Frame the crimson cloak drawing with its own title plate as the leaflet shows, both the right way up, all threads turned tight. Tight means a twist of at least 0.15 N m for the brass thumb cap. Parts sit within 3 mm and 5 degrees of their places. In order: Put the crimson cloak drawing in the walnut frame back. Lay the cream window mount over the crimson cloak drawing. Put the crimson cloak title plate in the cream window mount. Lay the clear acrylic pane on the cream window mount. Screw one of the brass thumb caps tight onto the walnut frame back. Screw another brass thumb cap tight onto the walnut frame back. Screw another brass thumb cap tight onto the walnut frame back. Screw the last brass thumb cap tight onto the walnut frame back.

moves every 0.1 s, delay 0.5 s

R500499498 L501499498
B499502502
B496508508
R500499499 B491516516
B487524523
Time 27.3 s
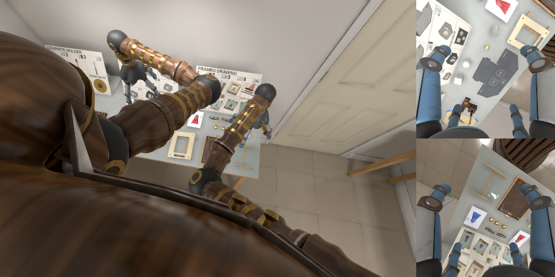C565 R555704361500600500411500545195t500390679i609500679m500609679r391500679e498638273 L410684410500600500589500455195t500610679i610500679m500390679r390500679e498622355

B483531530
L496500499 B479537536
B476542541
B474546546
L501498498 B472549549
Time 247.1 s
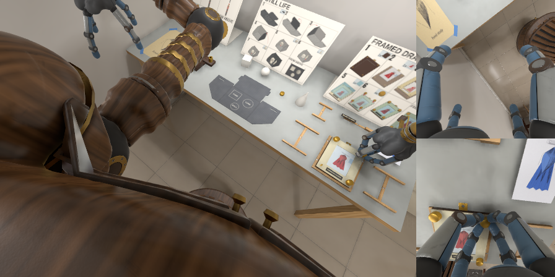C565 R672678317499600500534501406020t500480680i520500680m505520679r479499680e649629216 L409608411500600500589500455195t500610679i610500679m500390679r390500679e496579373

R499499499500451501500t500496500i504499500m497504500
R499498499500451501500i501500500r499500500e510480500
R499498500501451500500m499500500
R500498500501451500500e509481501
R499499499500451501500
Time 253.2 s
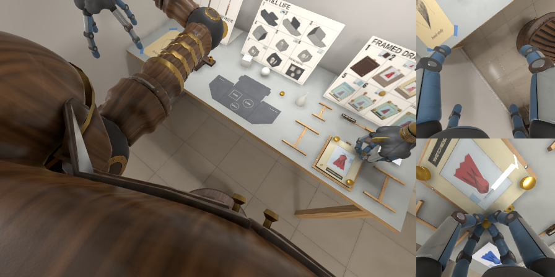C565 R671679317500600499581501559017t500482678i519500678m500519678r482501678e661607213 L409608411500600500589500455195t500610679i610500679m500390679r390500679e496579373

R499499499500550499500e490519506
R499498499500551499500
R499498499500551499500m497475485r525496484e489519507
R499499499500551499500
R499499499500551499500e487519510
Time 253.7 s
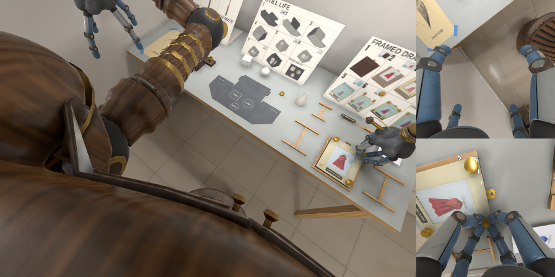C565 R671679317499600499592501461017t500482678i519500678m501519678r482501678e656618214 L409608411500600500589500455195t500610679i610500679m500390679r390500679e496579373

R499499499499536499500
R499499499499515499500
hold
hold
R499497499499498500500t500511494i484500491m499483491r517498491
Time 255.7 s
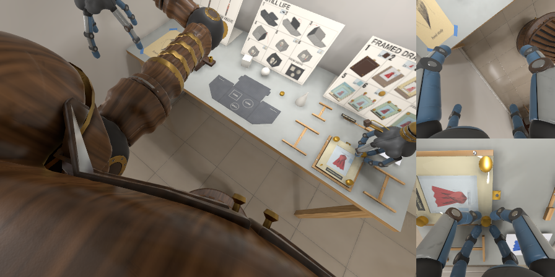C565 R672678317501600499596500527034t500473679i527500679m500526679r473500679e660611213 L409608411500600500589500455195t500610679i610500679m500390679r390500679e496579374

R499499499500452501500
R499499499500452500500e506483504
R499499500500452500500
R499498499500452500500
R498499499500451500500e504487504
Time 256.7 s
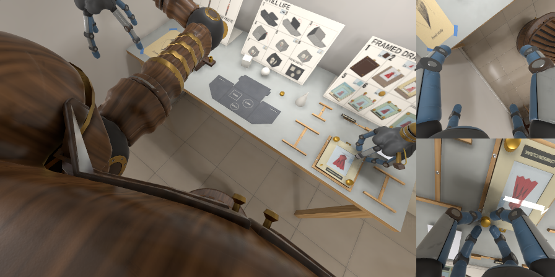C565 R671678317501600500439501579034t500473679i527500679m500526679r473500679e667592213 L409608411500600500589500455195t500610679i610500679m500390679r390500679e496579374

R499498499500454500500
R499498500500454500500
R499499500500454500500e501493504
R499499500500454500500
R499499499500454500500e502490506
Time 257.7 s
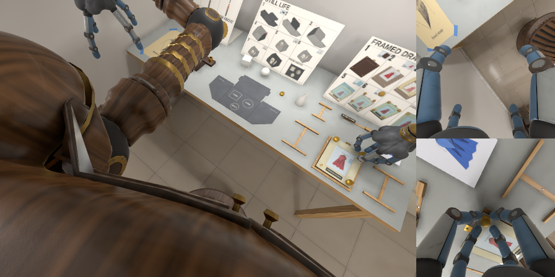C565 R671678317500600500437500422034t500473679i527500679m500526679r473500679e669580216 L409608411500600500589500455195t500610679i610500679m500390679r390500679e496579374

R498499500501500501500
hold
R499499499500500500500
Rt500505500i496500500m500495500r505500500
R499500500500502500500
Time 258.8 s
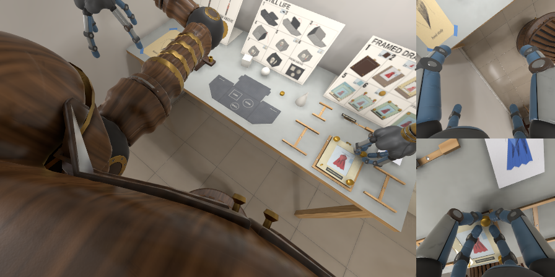C565 R671678317499600500474500403025t500478679i524500679m500523679r477500679e670578216 L409608411500600500589500455195t500610679i610500679m500390679r390500679e496579374

R500500499500547500500t500519490i476501485m499477485r525500484
R499499499500548500500t500519489i475501484m500475484r527500483e498510501
R499498499500547500500r526499483
R499498499500547500500
R499498499500547500500i477500486e498510503
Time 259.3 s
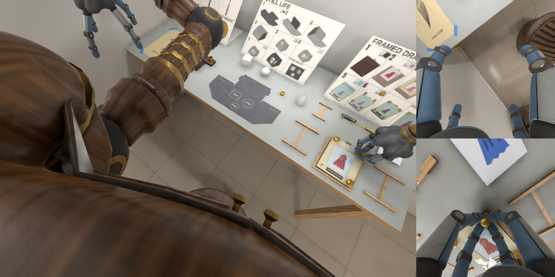C565 R671678317500600500431500428020t500479679i520499679m500519679r481500680e669581215 L409608411500600500589500455195t500610679i610500679m500390679r390500679e496579374

R499499499499547500500
R499498499500547500500
R499498499500547499500e498510503
R499499498500547500500
R499498498500547500500
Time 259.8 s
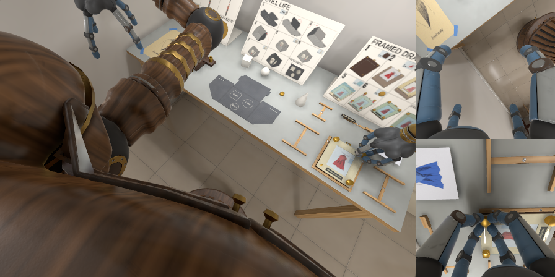C565 R671679317500600501401500510018t500481679i519500678m500518678r482500679e668587214 L409608411500600500589500455195t500610679i610500679m500390679r390500679e496579373

R499498498499547500500e496514503
R498499499499547500500
R498499499500548500500e496513503
R498498499500548500500
R498499499500549500500
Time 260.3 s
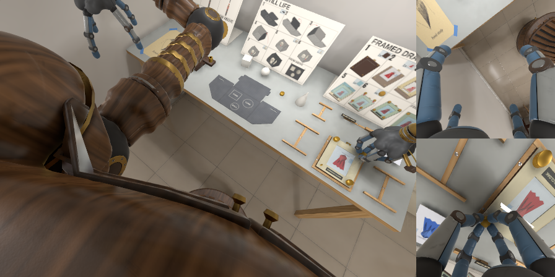C565 R672679317500600501446500584018t500481678i519500678m500518679r482500679e666594213 L409608411500600500589500455195t500610679i610500679m500390679r390500679e496579373

R498499499500549500500e494516503
R498499499500549500500
R498498499500549500500e494516505
R498499499500549500500
R498499499500549500500e492518506
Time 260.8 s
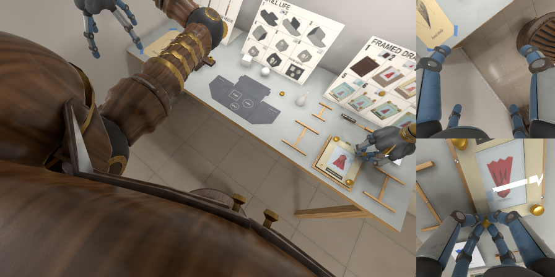C565 R671679317500600500534500594018t500481678i519500678m500519679r482501679e663602213 L409608411500600500589500455195t500610679i610500679m500390679r390500679e496579373

R498499499499549500500
R498499499499549500500e491518507
R498499500500550499500
R498499500500550499500e490519506
R498499499500550500500
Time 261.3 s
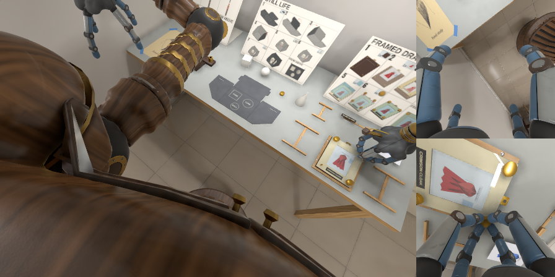C565 R672679317500600500596500527017t500481678i519500678m501519679r482501679e659612213 L409608411500600500589500455195t500610679i610500679m500390679r390500679e496579373

R499499499500551500500e488520509
R499499499500552500500i476500485m499475484r525497484
R499499499500547499500e488517510
R499499499499527499500
hold
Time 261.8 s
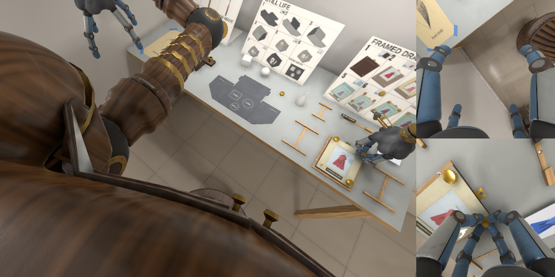C565 R671679317499600500578500437017t500481678i519500678m501518678r482500679e654623215 L409608411500600500589500455195t500610679i610500679m500390679r390500679e496579374

R499499499500501500500
hold
hold
hold
hold
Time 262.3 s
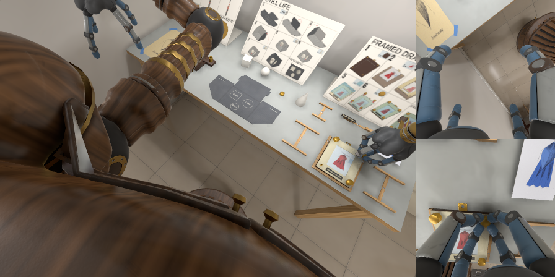C565 R672679317500600500515500401017t500481678i519500678m500518678r482500679e649630217 L409608411500600500589500455195t500610679i610500679m500390679r390500679e496579373

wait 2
R499497499500498499500t500513493i482500490m500481489r519499489
R499496499500494499500t500505498i494500497m500493497r507500497
R499496499500477500500t500499500i501500500m500501500r499500500
R499497499500459500500i501500500m500501500e514480498
R499498499500450500500t500499499i501500499m500502499r499500499
R500498499500449500500t500498499i502499499m500502499r498500499e514477498
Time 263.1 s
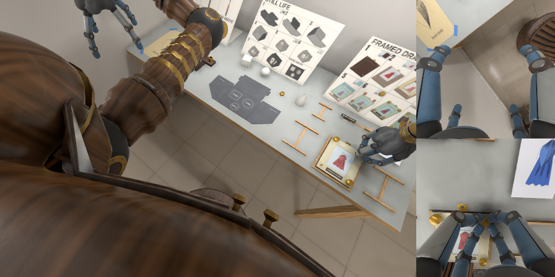C565 R671679317500600500516500401018t500481679i519500678m500518678r482499679e649630217 L409608411500600500589500455195t500610679i610500679m500390679r390500679e496579373

R500499500500450500500t500495500i505499500m501506500r493501500
R499499500500450500500t500495500i506499500m500506500e512479499
R499499499500450501500i503500500
R500498499500450501500t500499500i501500501m500502501e510480500
R499499500500451501500
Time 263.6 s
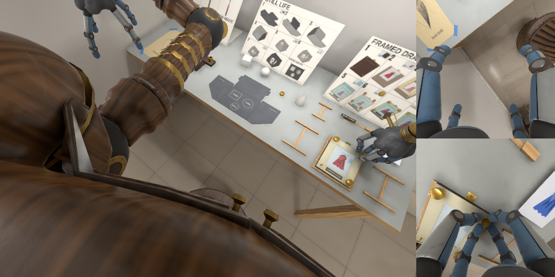C565 R672678317500600500578499437023t500478679i522500678m500521678r480499679e655621214 L409608411500600500589500455195t500610679i610500679m500390679r390500679e496579374

R499499500501451500500e509481501
R499499499501452500500
R499498499500452500500
R499498500500452500500e507483505
R499499500500452500500
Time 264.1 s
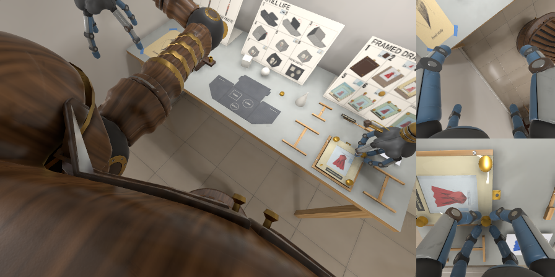C565 R671679317500600500593500536034t500473679i527500679m500527679r473500679e660610213 L409608411500600500589500455195t500610679i610500679m500390679r390500679e496579374

R499499499500452500500e506483504
R499499499500453501500
R499498499500453500500
R499498499500452500500e505485506
R499499499500463500500
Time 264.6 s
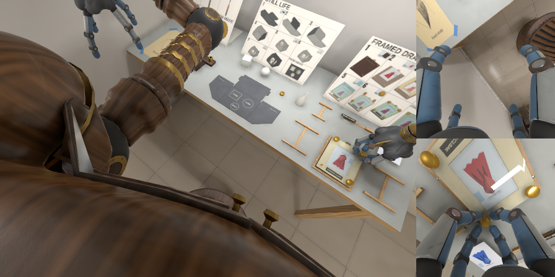C565 R671678317500600500527500596034t500473679i527500679m500526679r473500679e664601212 L409608411500600500589500455195t500610679i610500679m500390679r390500679e496579374

R500499500500483500500
R499499500500496500500
hold
hold
R499500499500501500500t500505500i494500500m500494500r505500500
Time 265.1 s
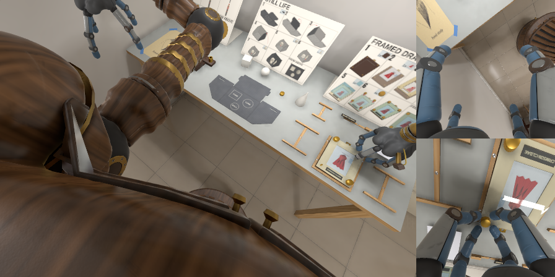C565 R672678317500600500453500588034t500473679i527500679m500526679r473500679e667593213 L409608411500600500589500455195t500610679i610500679m500390679r390500679e496579374

R499500499500502500500
R499500499500504500500t500505500i494500500m500494500r506500500
R499499499500508500500t500505500i493500499m500494499r506500499
R499499499500523500500t500505500i494500500m500499500r506500500
R499500499500539500500t500505500i498500499r501500499e497511502
R499500499500546500500t500506497i490501495m499489495r510499495
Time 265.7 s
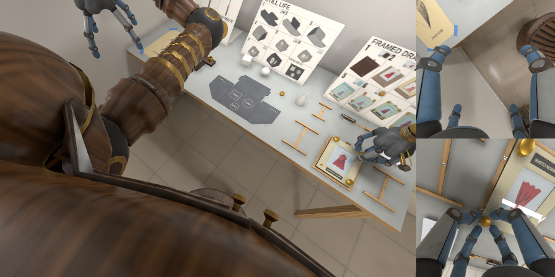C565 R672679317500600500451500587026t500477679i523500680m500523679r476500679e667593213 L409608411500600500589500455195t500610679i610500679m500390679r390500679e496579374

R499500500500548499500t500511492i480501488m499478488r520498488
R499500500500548499500t500517488i473501482m498470481r528498482e495515503
R499500499500548500500m498472482r526499483
R500499499500548500500t500516490m498473483
R500499499500547500500i475502484e494516504
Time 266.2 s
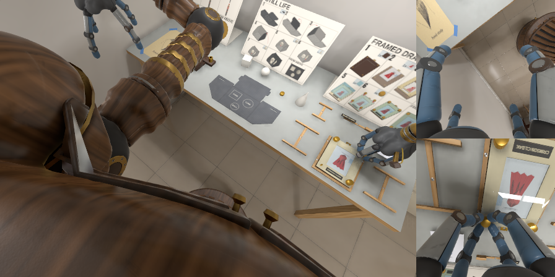C565 R672678317499600500492500600021t500481680i519499680m501522680r479501680e665597212 L409608411500600500589500455195t500610679i610500679m500390679r390500679e496579374

R499499499500548500500i474503484m497473483r525499484
R499499499500549500500e493516505
R499499499500550500500
R499500499500550499500
R499500498500550499500e491518506
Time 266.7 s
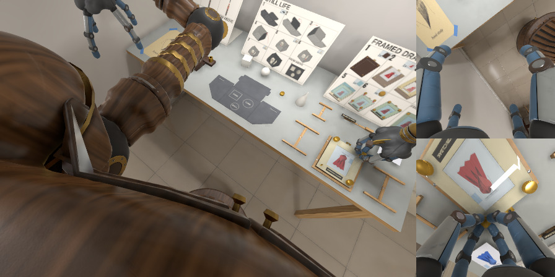C565 R671679317500600500575500567017t500482678i518499679m502519679r481500678e662606212 L409608411500600500589500455195t500610679i610500679m500390679r390500679e496579373

R499499498500550500500t500515491i474505483m495474483r525498485
R499499499500550500500i474507483m493473483
R499500499499550500500e489519510
R499500499499550500500i474508483m492474484r524496486
R499500498500550500500e487519510
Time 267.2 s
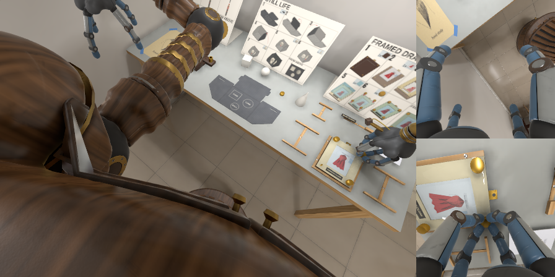C565 R672679317500600501595500469017t500482678i518497679m504519679r482502678e657617213 L409608411500600500589500455195t500610679i610500679m500390679r390500679e496579373

R500500498500538499500
R500500498499517499500i473512483m488474484r522491487
Rt501516491i474514484r523488486
Rt501516491i475516484m486476485
R499499499500500500500t501516491r524486485
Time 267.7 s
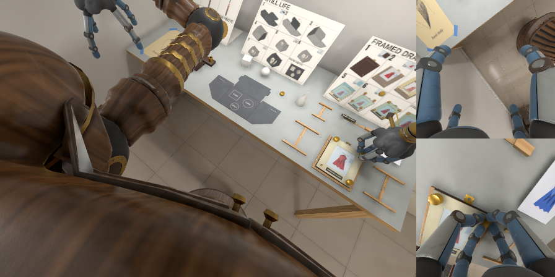C565 R671679317500600500539500408017t500482678i519496679m505518678r483504678e650628216 L409608411500600500589500455195t500610679i610500679m500390679r390500679e496579373

Rt501516491i475517484m485476485r524485485
Rt501516491i475518483m485475484r524484484
hold
Rt501516491i475519483m484476484r524483484
R499499499500500500500t501516491
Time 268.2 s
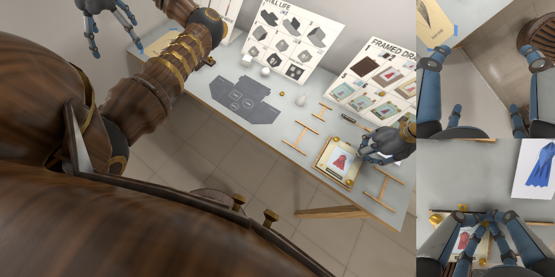C565 R672679317500600500516500401016t500482678i517494678m506517678r482506678e649630217 L409608411500600500589500455195t500610679i610500679m500390679r390500679e496579373

Rt501516491i476518484r525483484
Rt501516490
Rt500512493i484492491m505483490r519503489
Rt500510494m511484490r519507488
Ri494490496
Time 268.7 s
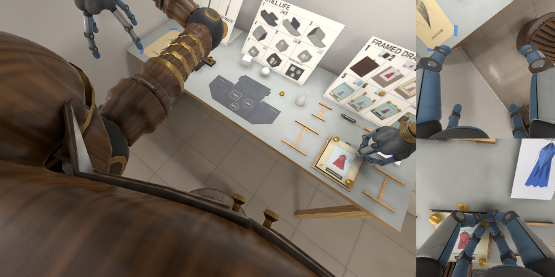C565 R672678317500600500517500401016t500482678i516496678m503517678r481503679e649630217 L409608411500600500589500455195t500610679i610500679m500390679r390500679e496579373

Rt500509494i493495494r518508488
Rm510489492r518505488
Rt500506495i497496496m510492494r514505490
Rt500498500i508496503m510503500r502505497
Rt500489504i520496508m510515506r490505503
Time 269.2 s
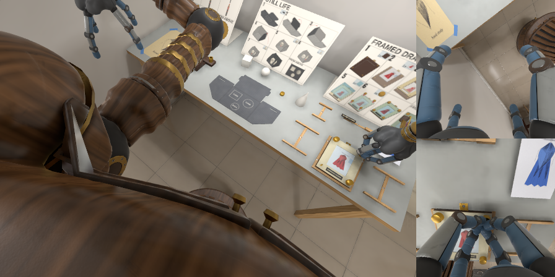C565 R672677317499600500516501401000t500488674i502503670m488507671r487493675e649630217 L409608411500600500589500455195t500610679i610500679m500390679r390500679e497579374

Rt500486505i523496510m509520508r486505505
Rt500486505i521497509m509521509r488506504
Rt500494502i520499509m507519508r494504502
Rt500499500i520500509m503505502
Rt500501500i521500510m500498500
Rt500502500i507500504r501500500
Ri496500499m499496499
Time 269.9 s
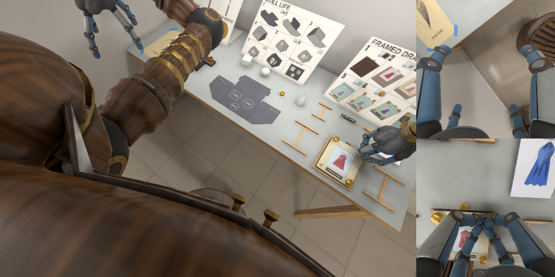C565 R672677317500600500516500401023t500476678i513500672m497519675r477498678e649630217 L409608411500600500589500455195t500610679i610500679m500390679r390500679e497579374

Ri493500498r501499500
Ri494500498
Rt500499500i499501499m500501500r499499500
R498500499500499499500
R497501499500493499500
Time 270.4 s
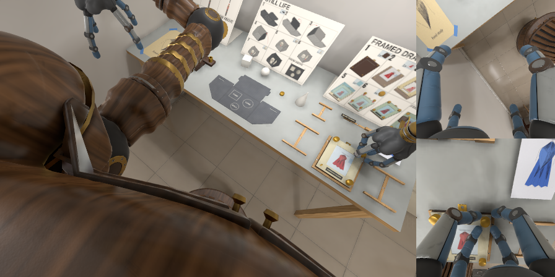C565 R672679317500600500516500401033t500474679i532499682m500527679r474501679e649630217 L409608411500600500589500455195t500610679i610500679m500390679r390500679e496579373

R497500499500474500500t500499500
R498500499500457500500e513481497
R499500499500450500500
R500499499500449500500e514478497
R500499499500450500500
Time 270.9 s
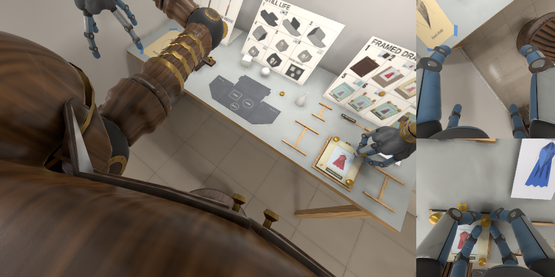C565 R671679317500600500518500402033t500474679i527500679m500527679r474500679e649630217 L409608411500600500589500455195t500610679i610500679m500390679r390500679e496579373

R500499499500451500500e512478498
R499499499500451500500
R499499499500451500500e510481500
R499499499500451501500
R499499499500451501500i498497499e509481502
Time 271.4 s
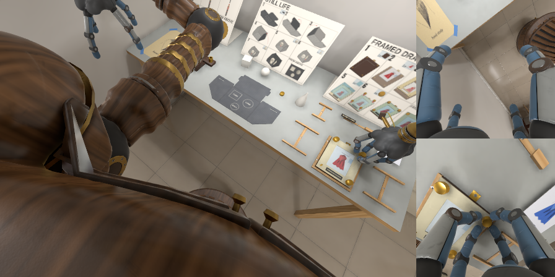C565 R671679317501600500590499456034t500474679i527500679m500527679r474500679e656619214 L409608411500600500589500455195t500610679i610500679m500390679r390500679e496579374

R498499499500451501500i496495498
R497499499500451500500i496493498e508481503
R496499498500451501500i495489498
R496499497499451501500i496483499
R499498499500464500500t500499501i500494500e505487506
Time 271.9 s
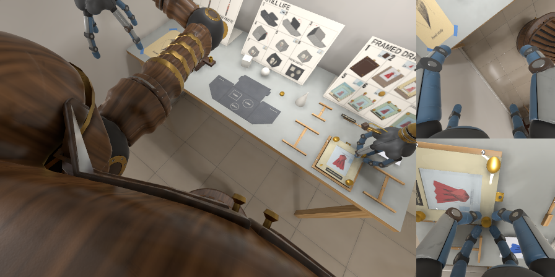C565 R671679317501600501593499538034t500473679i530507680m500527679r473500679e661608212 L409608411500600500589500455195t500610679i610500679m500390679r390500679e496579373

R499499500500484500500i501499501
R499499500500496500500
hold
Rt500501499r501500500
R500499500500501500500t500506500i495500500m500495500r505500500
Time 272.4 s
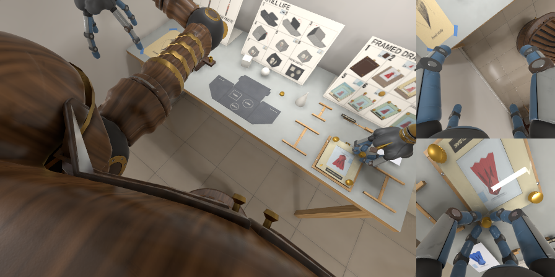C565 R671679317500600500527500596034t500473679i525500678m500527679r473500679e665599212 L409608411500600500589500455195t500610679i610500679m500390679r390500679e496579374

R500499501500502500500
R500499501500503500500t500505500i495500500m500495500r505500500
R500499500500504500500t500506500i495500500m500495500r505500500
R500499499500516500500t500506500i495500500m500495500r505500500
R499499499500535499500t500500499i499500500m500495500r506500500
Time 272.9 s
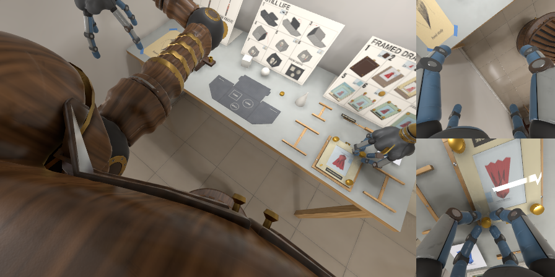C565 R671679317500600500520500598034t500474679i526500679m500527679r474500679e665599212 L409608411500600500589500455195t500610679i610500679m500390679r390500679e496579374

R499500499500546499500t500505497i494501497m499494497r506500497e494516502
R499501500501549500500t500512493i483503490m497483490r515499491
R499500499500549500500t500519490i474503484m498475484r524498484e493517503
R499500499500549500500t500519489i473504483m497474483r525497483
R499500500500549499500i474506484m494474483r524493484e492518505
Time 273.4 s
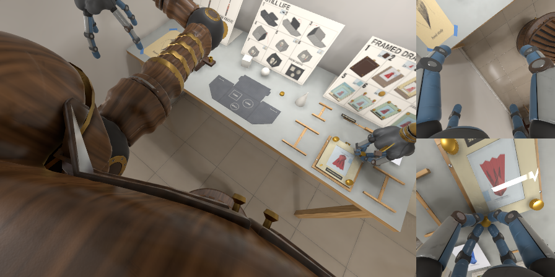C565 R672679317499600500539500592021t500481680i521499680m501521680r480501680e664602213 L409608411500600500589500455195t500610679i610500679m500390679r390500679e496579374

R499499500500549499500i475510485m490474484r522490486
R499500501500549500500i475514485m486475484r520487488e491519507
R499500500500550500500i478515486m484476484r521483487
R499501498499551499500i482517488m482477485r522478486e489520507
R498504498499552500500t500513493i484506490m492483490r518491489
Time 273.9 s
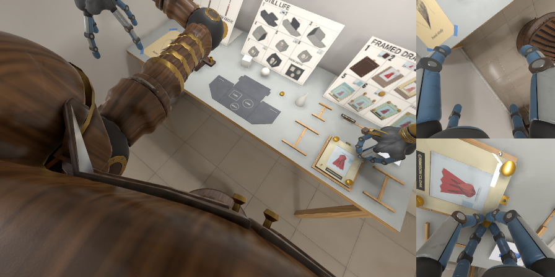C565 R671679317500600500597500524017t500483678i519493678m507519678r485506677e660612213 L409608411500600500589500455195t500610679i610500679m500390679r390500679e496579374

R498505498500552500500e487522508
R498506498499552500500e487521508
R498506497499546500500t500510494i482508489m488483489r518487489e487519509
R499499500500482500500t500510494i481506488m487483489r518486489e505493500
hold
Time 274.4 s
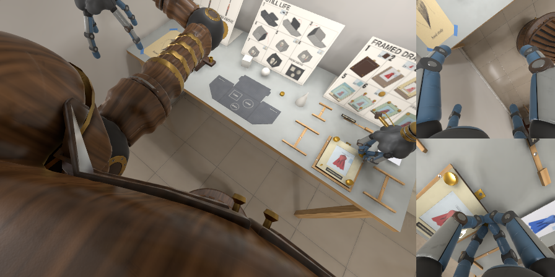C565 R672678318500600500570500428006t500488675i514494676m510514676r486511676e654622215 L409608411500600500589500455195t500610679i610500679m500390679r390500679e496579374

hold
hold
Rt500511493i481504488r520488487
R499499500500500500500
hold
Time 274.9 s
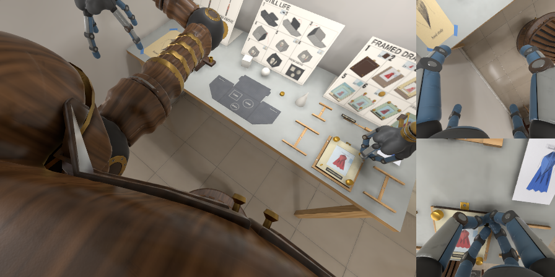C565 R672677318501600501542501409003t500489675i513495675m511512675r487514675e652625216 L409608411500600500589500455195t500610679i610500679m500390679r390500679e496579374

hold
hold
Ri482504489m492483489r520491488
Rt500504497i491504494m493491494r512491493
Rt500493502i504504501m493504501r498491500
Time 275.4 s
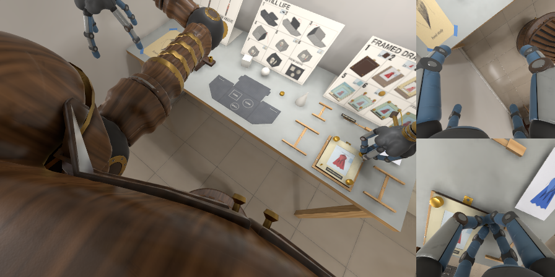C565 R672677318500600501551501414004t500489675i513496675m510512675r486512676e652624216 L409608411500600500589500455195t500610679i610500679m500390679r390500679e496579374

Rt500487504i512504504m493513504r490491503
Rt500486503i512504503m493514504r488491503
Rt500488503m494510503r489491503
R499499499t500497501i503500501m496504501r496496501
Rt500501500m498500500
L499500499
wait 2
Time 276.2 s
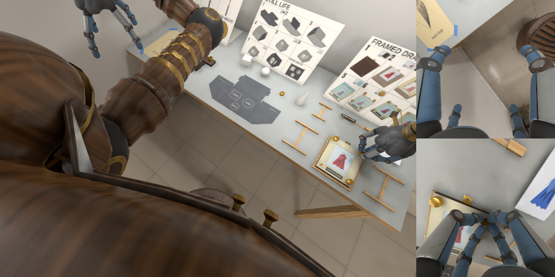C565 R672677318500600501551501414028t500476678i523500678m503523678r477503678e652624216 L409608411500600500589500455195t500610679i610500679m500390679r390500679e496579374

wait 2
R499499499
R499499499500499499500
hold
R499499499500500500500
hold
Rt500499500i502500500m500501500r499500500
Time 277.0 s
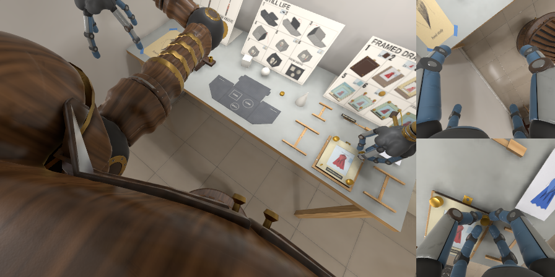C565 R672677318500600501551501414030t500475679i525500679m500525679r475500679e652624216 L409608411500600500589500455195t500610679i610500679m500390679r390500679e496579374

R499494500t500493500i507500500m500507500r493500500
R498488500499500501500
R494483505499493501500r495500500e508487509
R489481512500484500500e517472511
R483479519500473499500e519466516
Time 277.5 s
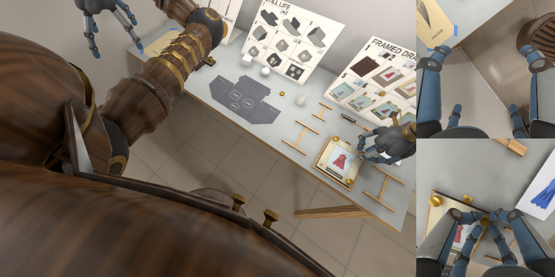C565 R672677318500600501551501414030t500475679i525500679m500525679r475500679e652624216 L409608411500600500589500455195t500610679i610500679m500390679r390500679e496579374

R478480526500463500500e515470525
R474480530500457501500e511473532
R474480532500456501500e508476534
R474480531500456500500e505478535
R473481531500456500500e503478535
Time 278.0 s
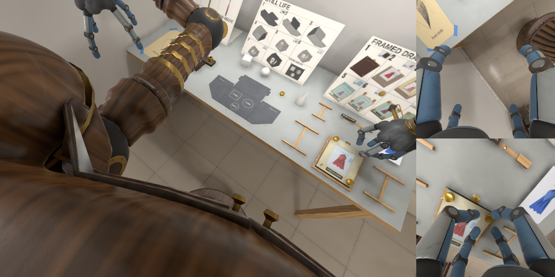C565 R668668323500600500570500429044t500468679i531500679m500532679r468500679e658614220 L409608411500600500589500455195t500610679i610500679m500390679r390500679e496579374

R473483531501456501500e501478536
R473485531501456501500e499480536
R474490531500457500500e496484536
R474496531500457500500e493487537
R474498531500456501500e491488536
